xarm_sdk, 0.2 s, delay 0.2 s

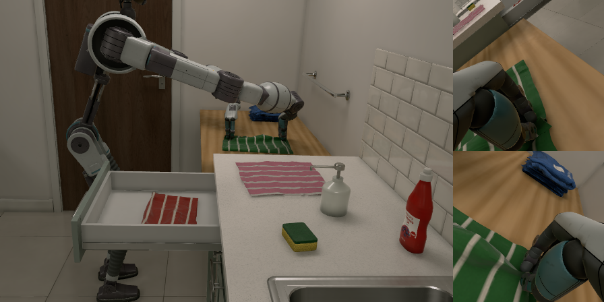R 892 0 829, 0 0 -100, 26 97 0, 0, tips 22 50 150, 30 70 153, 6 71 153. L 614 73 829, 1 -1 -100, 25 97 -1, 0, tips 21 -51 151, 29 -69 153, 6 -71 153. Base. Camera 31 -2035 1503, 25 91 -33, 97 -25 5
right.set_servo_cartesian([892.2, 0.4, 828.9, -179.9, 0.1, 165.1])
right.set_gripper_position(0)
right.move_thumb(21.9, 50.4, 150.5)
right.move_index(30.0, 69.9, 152.8)
right.move_middle(5.8, 71.1, 152.8)
left.set_servo_cartesian([614.2, 73.1, 828.7, -179.3, 0.5, 165.6])
left.set_gripper_position(0)
left.move_thumb(20.9, -50.6, 150.6)
left.move_index(29.3, -68.6, 153.2)
left.move_middle(6.1, -70.6, 152.8)
base.move(0.0, 0.0, 0.0)

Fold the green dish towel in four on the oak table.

right.set_servo_cartesian([894.4, 7.3, 830.0, -179.9, 0.3, 165.1])
right.set_gripper_position(146)
right.move_thumb(21.8, 36.2, 153.1)
right.move_index(30.1, 80.0, 154.7)
right.move_middle(5.7, 80.2, 154.8)
left.set_servo_cartesian([615.4, 78.7, 828.7, -179.3, 0.6, 165.6])
left.set_gripper_position(126)
left.move_thumb(21.5, -38.1, 153.1)
left.move_index(29.4, -78.6, 153.9)
left.move_middle(6.1, -78.7, 154.1)
base.move(0.1, 0.0, 0.0)
